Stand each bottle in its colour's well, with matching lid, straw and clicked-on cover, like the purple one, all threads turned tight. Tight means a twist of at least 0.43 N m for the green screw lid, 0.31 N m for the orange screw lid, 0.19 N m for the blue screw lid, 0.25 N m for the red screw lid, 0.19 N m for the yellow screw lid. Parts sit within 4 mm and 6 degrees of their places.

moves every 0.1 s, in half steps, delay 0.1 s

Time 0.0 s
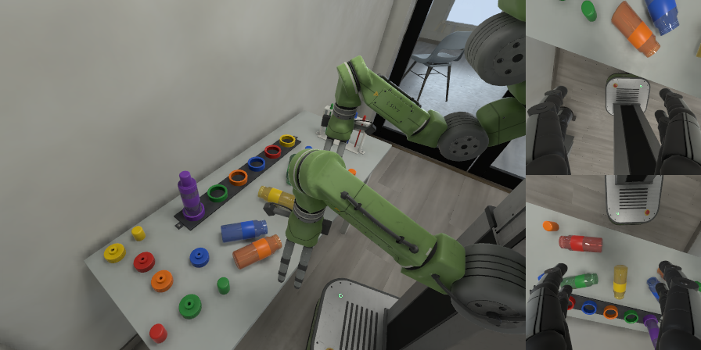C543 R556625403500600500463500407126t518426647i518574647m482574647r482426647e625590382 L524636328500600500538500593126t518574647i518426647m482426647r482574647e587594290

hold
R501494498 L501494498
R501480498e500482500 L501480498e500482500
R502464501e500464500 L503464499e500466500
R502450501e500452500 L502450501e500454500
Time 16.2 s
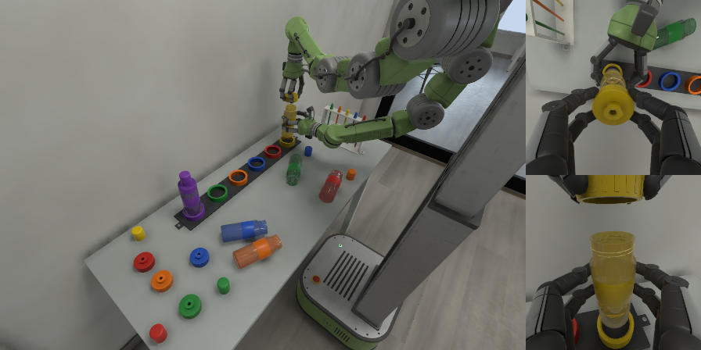C543 R534654505438517577578500562048t518468646i518533646m482534646r482467646e640607443 L534627506500600499444499417039t518527646i518472646m482472646r482528646e555573433

R499498497 Li503537484m503538483r503462483
R501502498498500499500 L499504497502492501500i503537484m503538483r503462483
R500506500497500498500 L499510497502478501500i503537484m503538483r503462484
R502514501497500498500 L502520497500454500500i503537484m503538483r503462484
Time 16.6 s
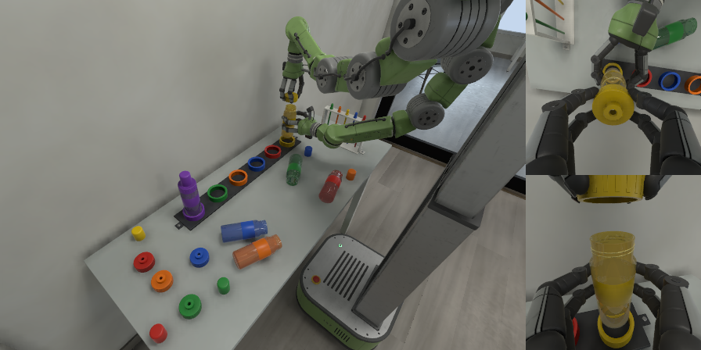C543 R534654505438517577578500562048t518468646i518533646m482534646r482467646e640607443 L534627506500600500445500416039t518527646i518472646m482472646r482528646e555574432

R501522498495500497500 L502532497500430500500i503537484m503538483r503462484
R502526497 L502542497502414501500i503537484m503538483r503462484
R501526498 L501544498502408501500i503537484m503538483r503462484
R501524498 L501544498503406499500i503537484m503538483r503462484e500500500
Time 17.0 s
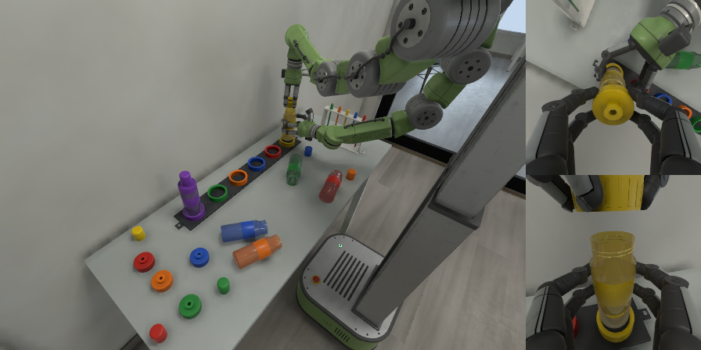C543 R535659506439521576578501562048t518468646i518533646m482534646r482467646e639607444 L534634506499600500489500401039t518527646i518472646m482472646r482528646e556576432

R499524497 L502544497502408501500i503537484m503538483r503462484
R500520496 L502536497502422501500i503537484m503538483r503462484
R502516497 L502524497502446501500i503537484m503538483r503462484
R501508498 L499510497503470499500i503537484m503538483r503462484
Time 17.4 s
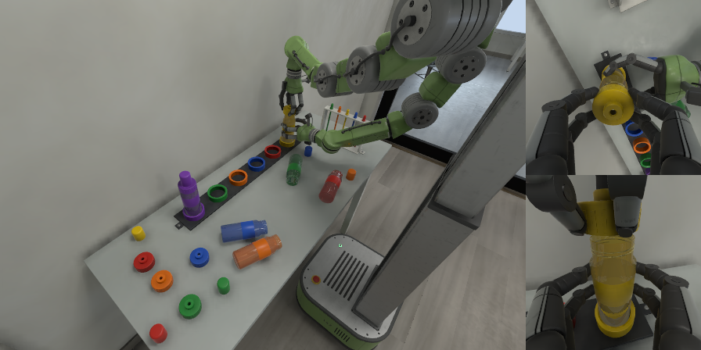C543 R534663506439521576578500562048t518468646i518533646m482534646r482467646e635607444 L534642506499600500545500411039t518527646i518472646m482472646r482528646e556576432

L499504497500488500500i503537484m503538483r503462484
Li503537484m503538483r503462484
L502498497i503537484m503538483r503462484
Li503537484m503538483r503462483
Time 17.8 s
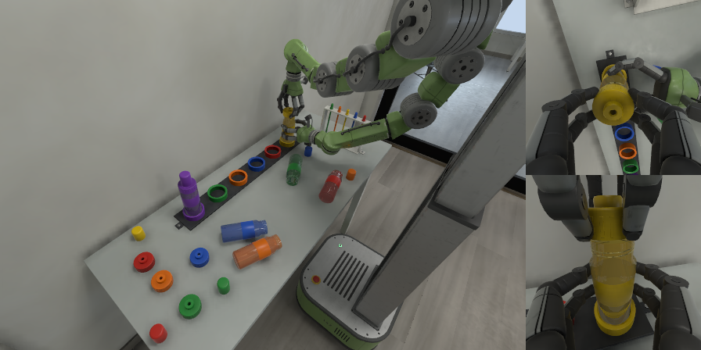C543 R534665506439521576578501562048t518468646i518533646m482534646r482467646e635607444 L534645506499600500562500421039t518527646i518472646m482472646r482528646e556576432

Li503537484m503538483r503462483
L505498496i503537484m503538483r503462484
L506504497i503537484m503538483r503462484
L504512497i503537484m503538483r503462484
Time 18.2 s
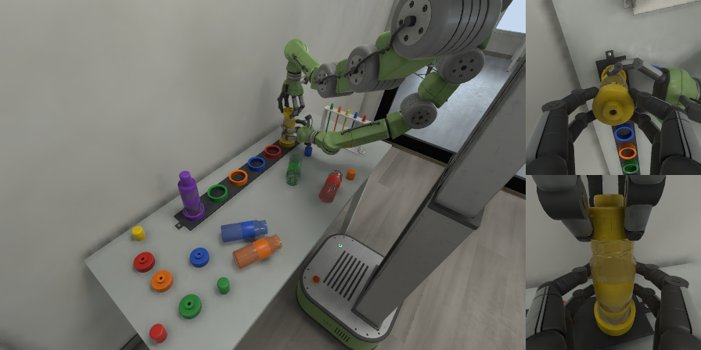C543 R534665506439521576578501562048t518468646i518533646m482534646r482467646e635607444 L534645506499600500562500421039t518527646i518472646m482472646r482528646e556577432

Rt500526491i500462486m500459483 L502518497i503537484m503538483r503462484
L499518497i503537484m503538483r503462484
L499514497503528499500i503537484m503538483r503462484
L500506496503572499500i503537484m503538483r503462484
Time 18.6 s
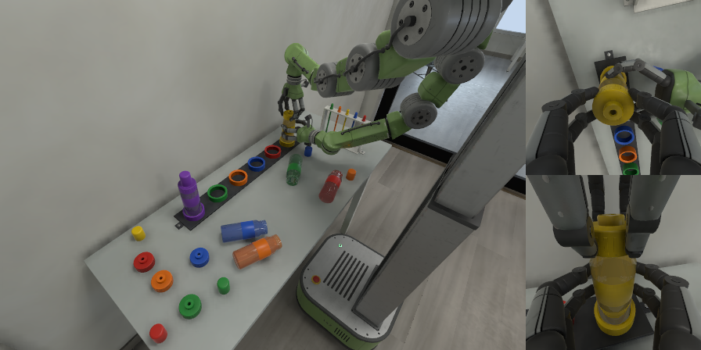C543 R534665506439521576578500563048t519468646i518532646m482534646r482467646e635607444 L535649506499600500560500420039t518527646i518472646m482472646r482528646e556577432

L500500496500604500500i503537484m503538483r503462484
L500500496500614500500i503537484m503538483r503462484
L501500498500614500500i503537484m503538483r503462484
L499500497500614500500i503537484m503538483r503462484
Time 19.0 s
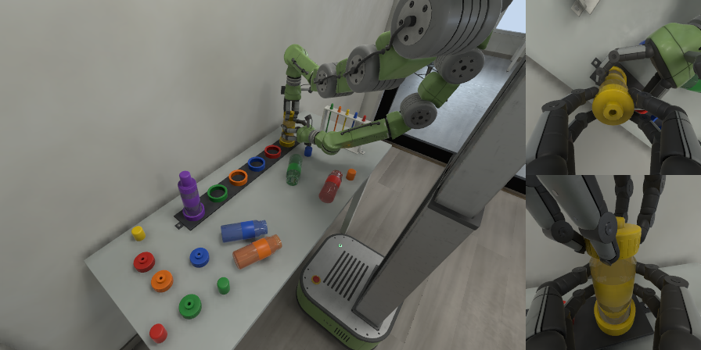C543 R534665506439521576578500562048t519468646i518532646m482534646r482467646e635607444 L535649506500600500502500400039t518527645i518472646m482472646r482528646e556577432

L499500497500614500500i503537484m503538483r503462484
L500500496500614500500i503537484m503538483r503462484
L502500497500614500500i503537484m503538483r503462484
L502500497500614500500i503537484m503538483r503462484
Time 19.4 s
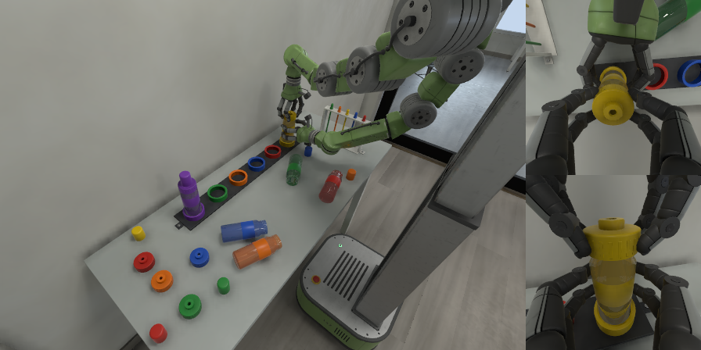C543 R534665506439521576578500562048t519468646i518532646m482534646r482467646e635607444 L535649506500600500428500431039t518527645i518472646m482472646r482528646e556576432

L502500497501614498500i503537484m503538483r503462484
L501500498501614498500i503537484m503538483r503462484
L501500498500614500500i503537484m503538483r503462484
L502500497500614500500i503537484m503538483r503462484
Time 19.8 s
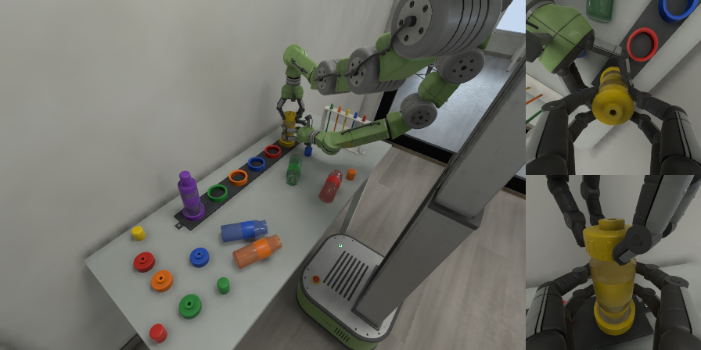C543 R535665506439521576578500562048t519468646i518532646m482534646r482467646e635607444 L535649506501600500401501517039t518527645i518472646m482472646r482528646e556575432

L502500497501612498500i503537484m503538483r503462484
L502500497501612498500i503537484m503538483r503462484
L500500496500614500500i503537484m503538483r503462484
L500500496500614500500i503537484m503538483r503462484
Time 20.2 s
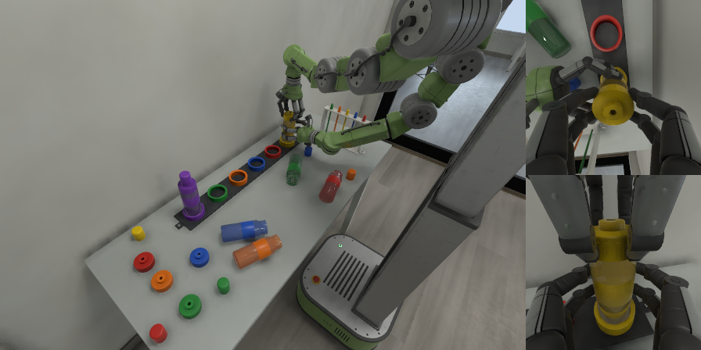C543 R535665506439521576578501562048t519468646i518532646m482534646r482467646e635607444 L535649506501600500445501583039t518527645i518472646m482472646r482528646e555573433

L502500497500614500500i503537484m503538483r503462484
L502500497500614500500i503537484m503538483r503462484e499498502
L502500497500614500500i503537484m503538483r503462484
L500500496501614498500i503537484m503538483r503462484
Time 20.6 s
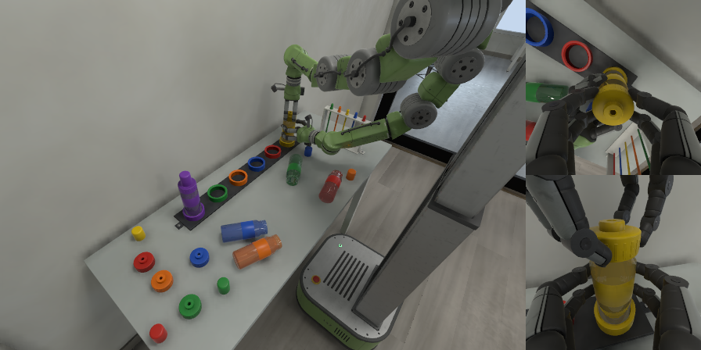C543 R535665506439521576578500562048t519468646i518532646m482534646r482467646e635607444 L535650506500600499524501597039t518527645i518472646m482472646r482528646e556572433

L500500496501614498500i503537484m503538483r503462484
L500500496500614500500i503537484m503538483r503462484
L502500497500614500500i503537484m503538483r503462484
L502500497500614500500i503537484m503538483r503462484
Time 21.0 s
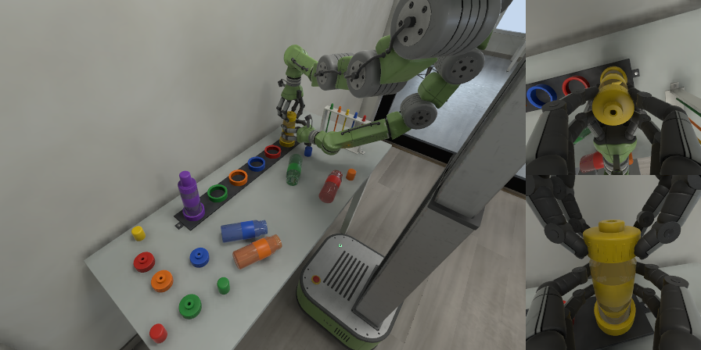C543 R534665506439521576578500562048t519468646i518532646m482534646r482467646e635608444 L535650506500600500588501548039t518527645i518472646m482472646r482528646e556571433

L500500496500614500500i503537484m503538483r503462484
L500500496500614500500i503537484m503538483r503462484
L499500497500584500500i503537484m503538483r503462484
L499500497500542500500i503537484m503538483r503462484
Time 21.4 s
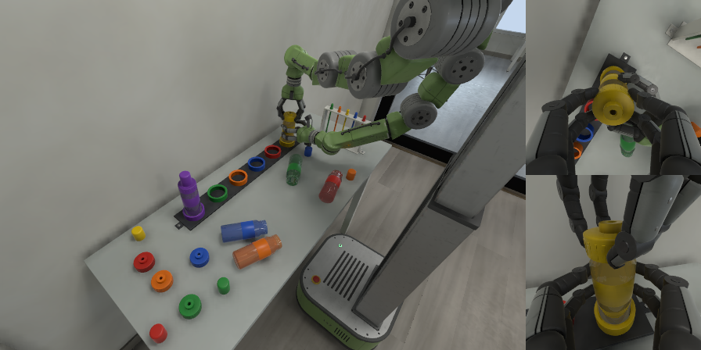C543 R534665506439521576578500562048t519468646i518532646m482534646r482467646e635608444 L535650506499600500595501470039t518527645i518472646m482472646r482528646e556570433

Li503537484m503538483r503462484
Li503537484m503538483r503462484
Lt499475490i503536485m503537484r503464485
L500498496t500488497i501518495m501519495r501481495
L500496496t500501500i500500501m500500501r500500501
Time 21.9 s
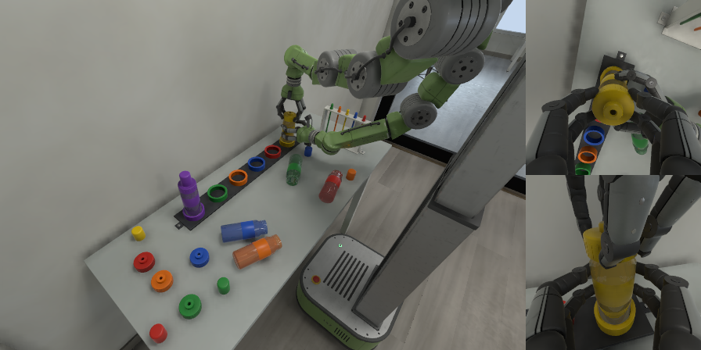C543 R534665506439521576578500562048t519468646i518532646m482534646r482467646e635608444 L535650506499600500592500460039t518527645i518472646m482472646r482528646e556569434

L500496496500500500500i500499500m500499500r500501500
Lt500501500i500499500m500499500r500501500
Lt500501499i500499499m500499499r500501499
Lt500503500i500498500m500497500r500502500
L501498498500472500500t499508500i500492500m500492500r500508500
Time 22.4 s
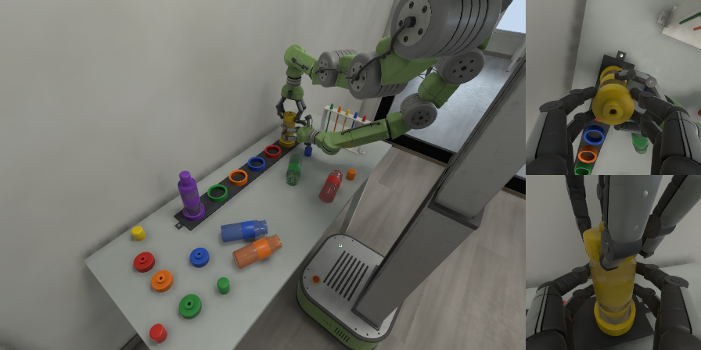C543 R534665506439521576578500562048t519468646i518532646m482534646r482467646e635608444 L535650506499600500592500460046t519530645i518469646m482469646r482531646e556569434

L501498498500428500500t499508501i500491500
L501498498500400500500t500505501i500494500m500495500r500505500
L501498498502390501500i500498500
L499498497502388501500i500501500
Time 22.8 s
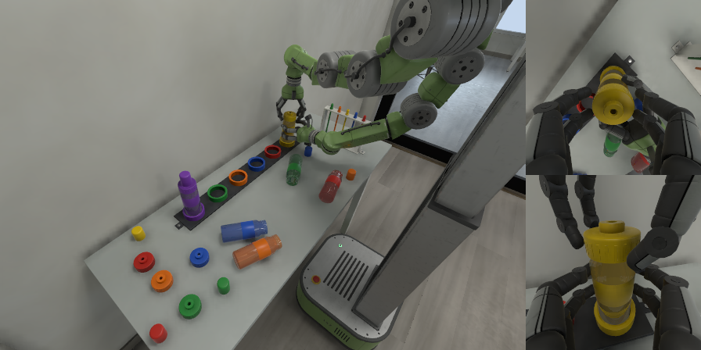C543 R534665506439521576578500562048t519468646i518532646m482534646r482467646e635608444 L535650506500600499599500512061t518538646i518461646m482462646r482538646e556570434

L500498496500388500500
L501496498500390500500
L501498498500390500500
L501498498500390500500
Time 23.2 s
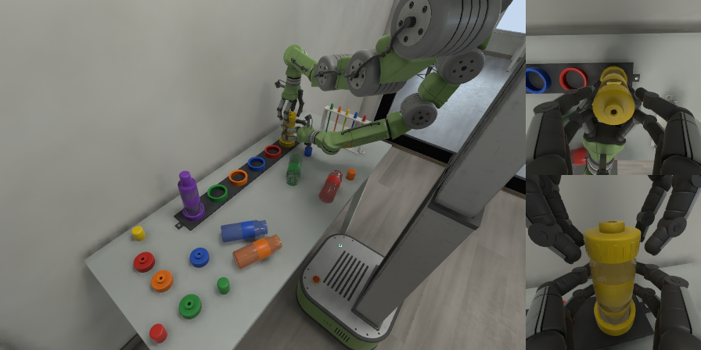C543 R535665506439521576578500562048t519468646i518532646m482534646r482467646e635608444 L535650506500600499560500580061t519538647i518462646m482462646r482538646e555572433

L500498496500388500500
L500498496500388500500
L500498496500390500500
L501498498500390500500
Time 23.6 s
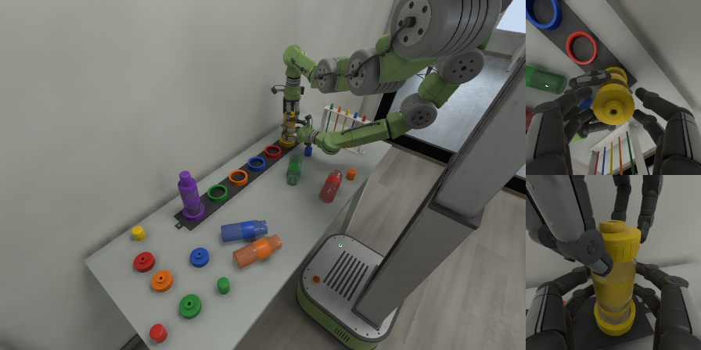C543 R534665506439521576578500562048t519468646i518532646m482534646r482467646e635608444 L535650506501600500484500599061t519538647i518462646m482462646r482538646e555574433

L502500497500390500500
L501498498499390502500
L500498496499388502500
L499496497500388500500
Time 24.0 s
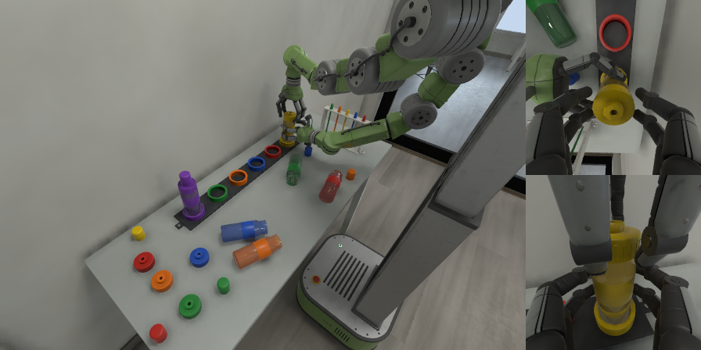C543 R535665506439521576578500562048t519468646i518532646m482534646r482467646e635608444 L535650506500600500418500557061t519538647i518462646m482462646r482538646e556575433

L502498497500390500500
L501496498500390500500
L502500497500390500500
L500500496502388501500
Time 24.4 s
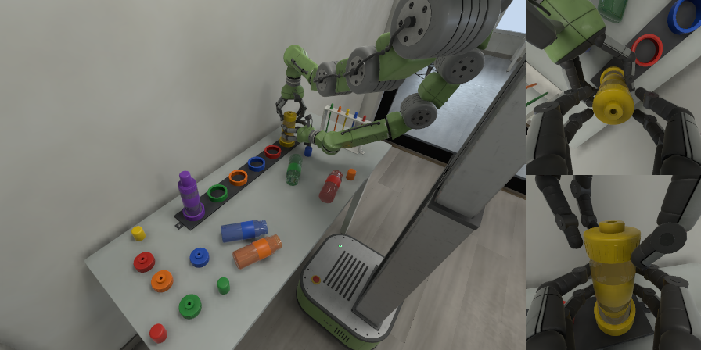C543 R535665506439521576578500562048t519468646i518532646m482534646r482467646e635608444 L535650506500600500402500480061t519538647i518462646m482462646r482538646e556576432

L499498497502390501500
L500498496500418500500
L501496498500460500500
hold
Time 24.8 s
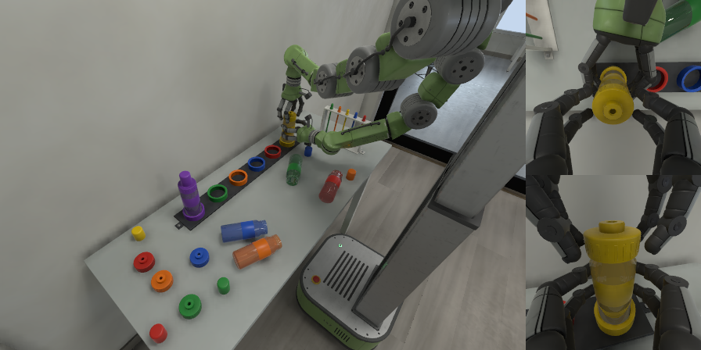C543 R535665506439521576578500562048t519468646i518532646m482534646r482467646e635608444 L535650506500600501435500424061t519538647i518462646m482462646r482538646e556577432

hold
Lm500501500r500499500
L500500496t500494500i500506500m500506500r500494500
L500502496t500488500i500512500m500512500r500488500
Lt500488500i500512500m500512500r500488500
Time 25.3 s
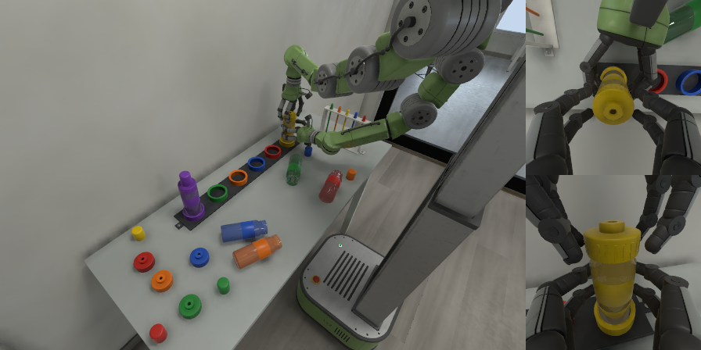C543 R534665506439521576578500562048t519468646i518532646m482534646r482467646e635608444 L535650506500600500436500423058t519537647i518463646m482463646r482537646e556577432

L501500498500506500500t500497499i500505499m500505499r500495499
L501498498500544500500t500489496i500517495m500518495r500484495
L501498498500586500500t500478492i500531488m500532488r500469488
L499498497501606498500t500472489i500539483m500539482r500461482
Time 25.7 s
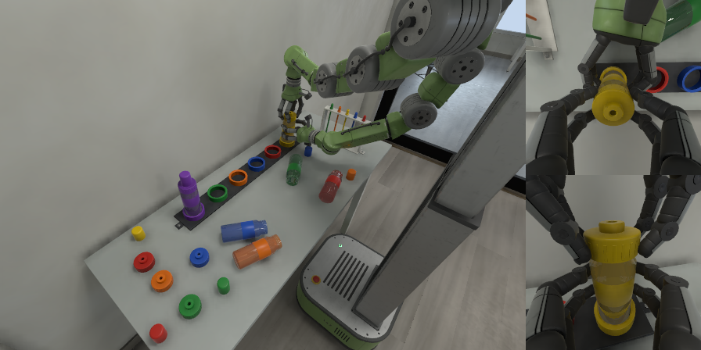C543 R534665506439521576578500562048t519468646i518532646m482534646r482467646e635608444 L535650506500600500433500426044t519530647i518470646m482470647r482530647e556577432

L500498496501610498500i500537484m500538483r500461483
L500498496500612500500t499474490
L501498498500612500500
L501498498500612500500i500537484
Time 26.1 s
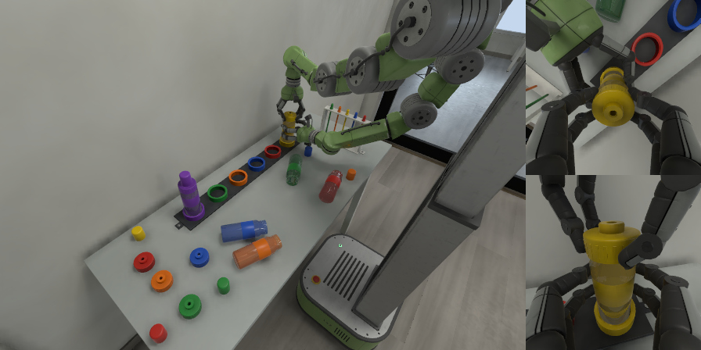C543 R534665506439521576578500562048t519468646i518532646m482534646r482467646e635608444 L535650506501600500400501503039t519527645i518472645m482472646r482528646e556576432

L501498498500610500500
L502498497500610500500
L502496497501610498500
L500498496501612498500
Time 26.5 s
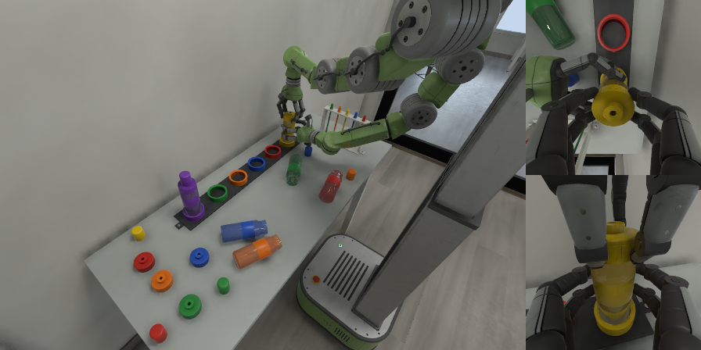C543 R535665506439521576578500562048t519468646i518532646m482534646r482467646e635608444 L535651506500600499433501574039t519527645i518472645m482472646r482528646e555574433

L499498497500612500500
L501498498502612501500
L502496497501610498500
L502498497501610498500
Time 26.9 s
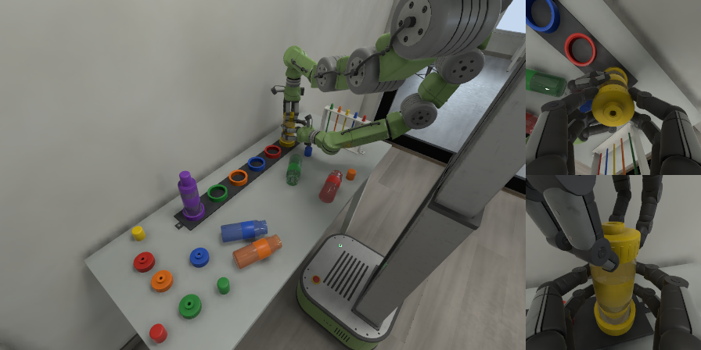C543 R534665506439521576578500562048t519468646i518532646m482534646r482467646e635608444 L535651506500600499507501600039t519527645i518472645m482472646r482528646e555573433

L499498497500606500500
L500498496500582500500
L502496497500556500500
L502498497501542498500
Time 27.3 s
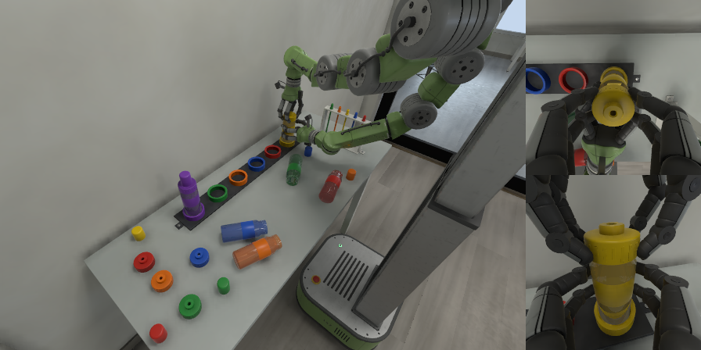C543 R534665506439521576578500562048t519468646i518532646m482534646r482467646e635608444 L535651506500600499571501570039t519527645i518472645m482472646r482528646e556572434

L501498498501538498500
L499496497500538500500
L499496497500540500500
L502498497500540500500
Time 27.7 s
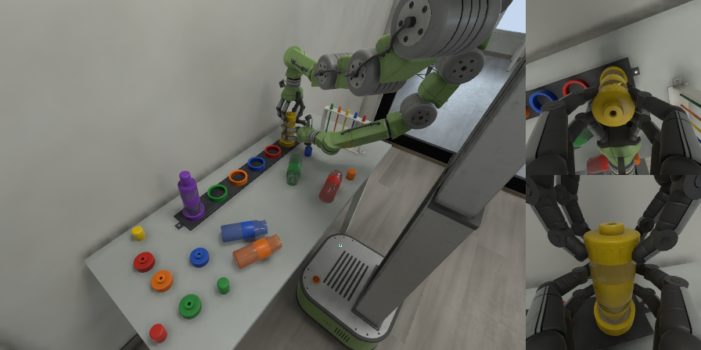C543 R535665506439521577578500562048t519468646i518532646m482533646r482467646e635608444 L535651506500600499588501547039t519527645i518472645m482472646r482528646e555571434

L502498497500538500500
L502496497500530500500
L499496497500520500500
L499498497500516500500
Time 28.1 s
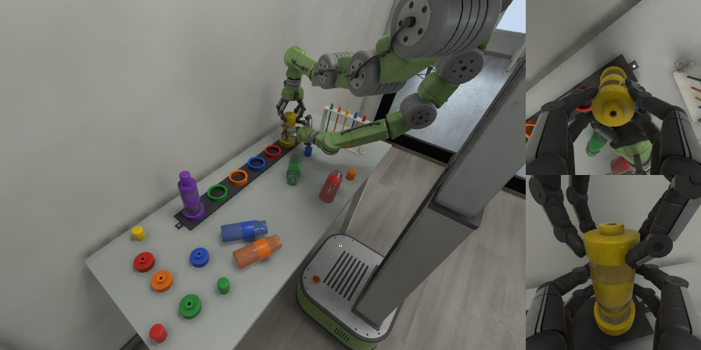C543 R535665506440521577579500561048t519468646i518532645m482533646r482466646e634608444 L535651506499600499597501524039t520527645i518472645m482472646r482528646e556571434

R501498498500500500500i501464487m501461484r501541483 L500498496500500500500
L502498497
hold
hold
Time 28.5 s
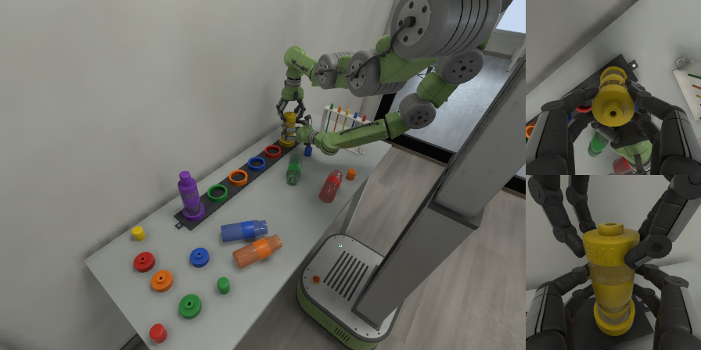C543 R535665506441521578580500560048t519467646i518531645m482533645r482466646e634607444 L535651506499600499597501523039t520526645i518472645m482472646r482528646e556571434

hold
R500498496t500525492i501467489m501465487r501538485 L500496496t499478492i501534486m501535486r501465485
Rt500511497i500485497m500483496r500518496 L500494496t499490498i501516496m501517496r501483496
R502498497t500499500i500500501m500500501r500500501 Lt500501500i500500501m500500501r500500501
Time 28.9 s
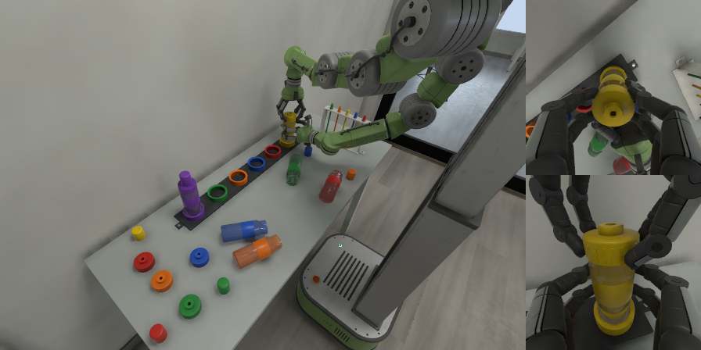C543 R535665506441521578580500560048t519467646i518532645m482533645r482466646e634607444 L535651506499600499597501523039t520527645i518472645m482472646r482528646e556571434

R502498497t500499500i500501500m500501500r500499500 Li500499500m500499500r500501500
Rt500499500i500501500m500501500r500499500 Lt500501499i500499499m500499499r500501499
R500498496t500499500i500501500m500501500r500499500 L501496498t500501499i500499499m500499499r500501499
R505496491t500497500i500503500m500503500r500497500 L501486498t500503500i500497500m500497500r500502500
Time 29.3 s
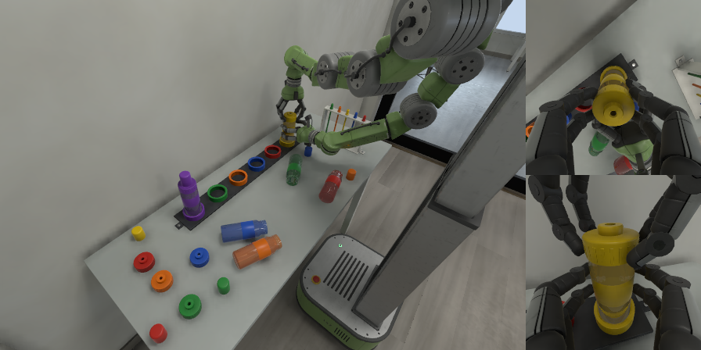C543 R535665505440521577579500561053t519464646i518534646m482535646r482463647e635607444 L535650506499600499598501522044t520529645i518469646m482469646r482531646e556571434

R511494483t500491500i500510500m500509500r500492499 L501474498t499509501i500492501m500491500r500508500
R524490470i500510500r500493499 L500452496
R533488457t500495500i500507501m500505501r500496500 L500434496m500495500r500505500
R538488452t500499500 L502422497t499502500
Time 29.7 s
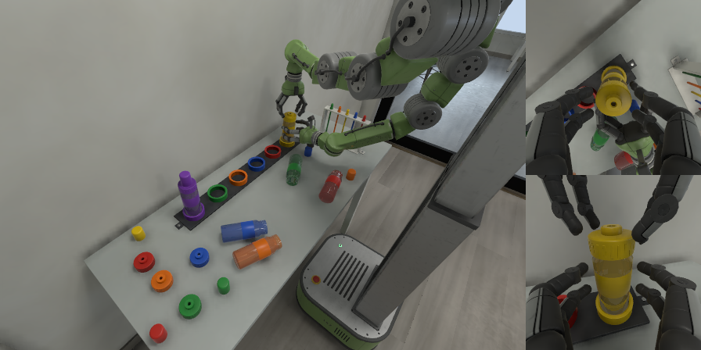C543 R537664502440521577579500561068t519457646i518542646m482542646r482457646e638607444 L535645506499600499598501522058t519537646i518463646m482462646r482537646e556570433

R537488454 L502426497
R528490465i500499500 L501444498
R517494477 L499466497
L499484497
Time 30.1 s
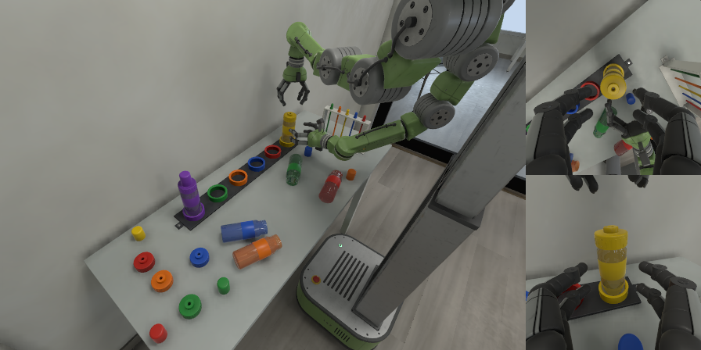C543 R545662493440521577579501561072t519456646i518544647m482544647r482456647e647606443 L535630506499600499598501522061t518539646i518462647m482461646r482539646e556567432

hold
hold
hold
R502498497
hold
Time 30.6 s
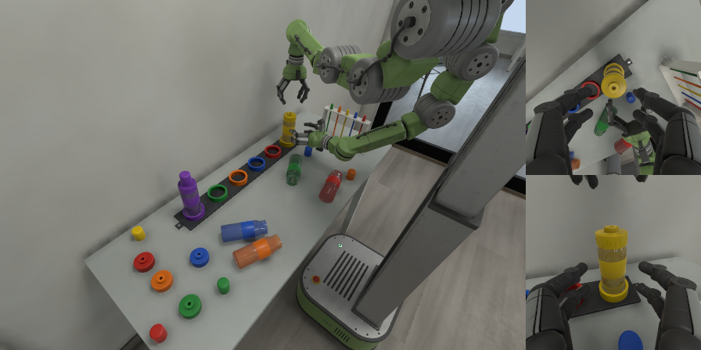C543 R545662492440521577579501561072t519456646i518544647m482544647r482456647e648606444 L535629506499600499598501522061t518539646i518462647m482461646r482539646e556566432

B500502500
B500509500
B499520500
B499531500
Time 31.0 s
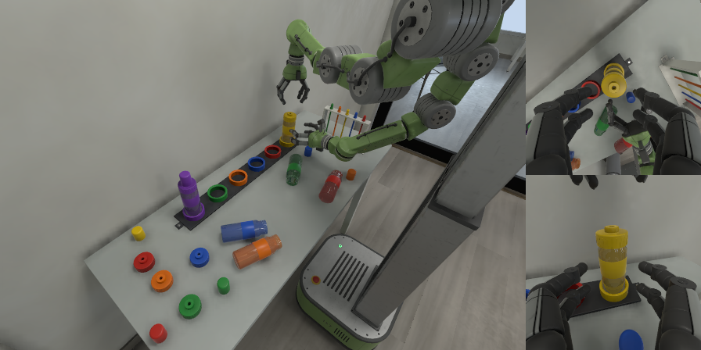C543 R545662492440521577579501561072t519456646i518544647m482544647r482456647e647606443 L534629506499600499598501522061t518539646i518462647m482461646r482539646e555566431

B498540501
B498548501
B497555501
B497561500
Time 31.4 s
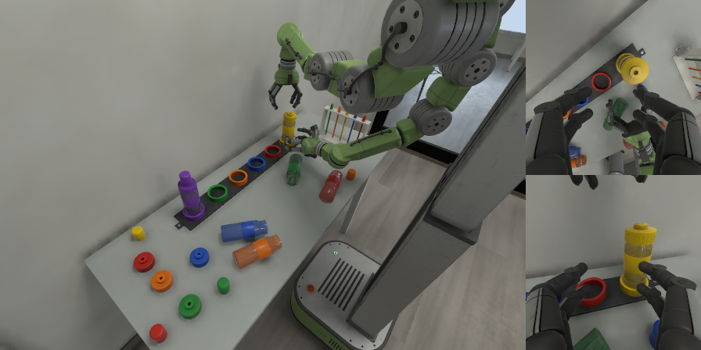C543 R535662479440521577579501561072t519456646i518544647m482544647r482456647e637606430 L524629492499600499598501522061t518539646i518462647m482461646r482539646e545566418

L503498499 B497565501
B498567501
B497567501
L499498497 B497565501
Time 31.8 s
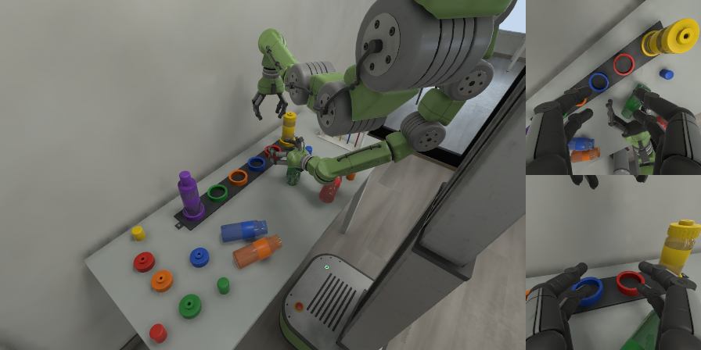C543 R518662457440521577579501562072t519456646i518544647m482544647r482456647e620606409 L507629471499600499598501522061t518539646i518462647m482461646r482539646e529566397

B497562501
B498558501
B498553500
B498545500
